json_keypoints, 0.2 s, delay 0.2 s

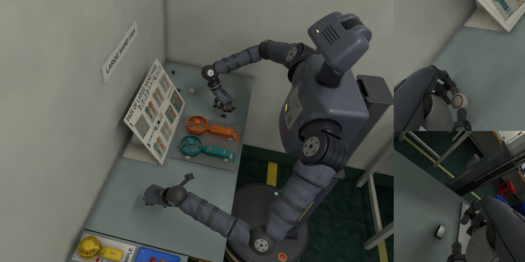R 330 -317 48, 5 20 -98, -93 37 3, 20, tips 17 22 106, 17 71 107, 6 43 74, -10 40 64, -21 39 59. L 581 216 38, 3 -2 -100, -87 50 -3, 13, tips 17 -27 107, 17 -65 108, 6 -44 68, -10 -40 60, -21 -40 54. Base. Camera 439 779 1169, 1 -64 -76, -100 -8 6
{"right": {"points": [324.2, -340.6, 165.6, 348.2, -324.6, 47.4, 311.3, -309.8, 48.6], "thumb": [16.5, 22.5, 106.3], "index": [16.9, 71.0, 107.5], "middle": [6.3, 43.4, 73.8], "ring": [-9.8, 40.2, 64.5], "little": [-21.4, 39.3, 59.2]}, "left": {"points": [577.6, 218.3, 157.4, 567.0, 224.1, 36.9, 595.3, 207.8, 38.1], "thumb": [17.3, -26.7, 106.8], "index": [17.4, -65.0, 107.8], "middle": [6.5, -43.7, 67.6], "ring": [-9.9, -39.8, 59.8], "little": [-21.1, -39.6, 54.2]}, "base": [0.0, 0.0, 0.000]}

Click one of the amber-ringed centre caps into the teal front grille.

{"right": {"points": [317.4, -347.7, 163.8, 341.1, -330.1, 45.8, 304.0, -315.8, 47.2], "thumb": [16.3, 22.6, 106.3], "index": [16.6, 71.0, 107.6], "middle": [6.4, 43.4, 73.9], "ring": [-9.9, 40.2, 66.1], "little": [-21.0, 39.4, 58.9]}, "left": {"points": [544.5, 121.0, 168.4, 539.1, 123.5, 48.2, 556.4, 113.5, 48.8], "thumb": [18.0, -39.0, 101.4], "index": [19.5, -51.8, 101.4], "middle": [6.5, -43.7, 64.1], "ring": [-9.9, -41.0, 57.3], "little": [-21.3, -40.6, 51.8]}}
